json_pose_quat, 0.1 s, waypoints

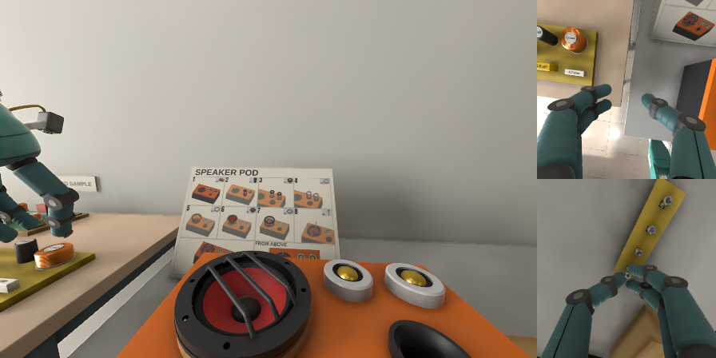R 487 -510 48, 1 1 -100, -87 -49 -2, 1, tips 0 -9 145, 12 11 147, -12 6 146. L 389 326 199, 29 6 -95, 8 -100 -4, 40, tips 0 29 146, 12 -28 147, -12 -28 147. Base. Camera 200 9 293, 98 9 -15, 10 -100 0
{"right": {"position": [0.487, -0.510, 0.048], "rotation": [0.007, -0.863, 0.504, -0.004], "gripper": 0.001, "thumb": [0.000, -0.009, 0.145], "index": [0.012, 0.011, 0.147], "middle": [-0.012, 0.006, 0.146]}, "left": {"position": [0.389, 0.326, 0.199], "rotation": [0.026, -0.988, -0.038, -0.150], "gripper": 0.040, "thumb": [0.000, 0.029, 0.146], "index": [0.012, -0.028, 0.147], "middle": [-0.012, -0.028, 0.147]}, "base": [0.000, 0.000, 0.000]}

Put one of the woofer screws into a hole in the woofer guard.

{"right": {"position": [0.487, -0.509, 0.063], "rotation": [0.006, -0.864, 0.503, -0.007], "gripper": 0.000, "thumb": [0.000, -0.008, 0.145], "index": [0.012, 0.009, 0.146], "middle": [-0.012, 0.007, 0.146]}, "left": {"position": [0.389, 0.325, 0.199], "rotation": [0.025, -0.987, -0.037, -0.152], "thumb": [0.000, 0.028, 0.145]}, "base": [0.000, -0.001, 0.000]}
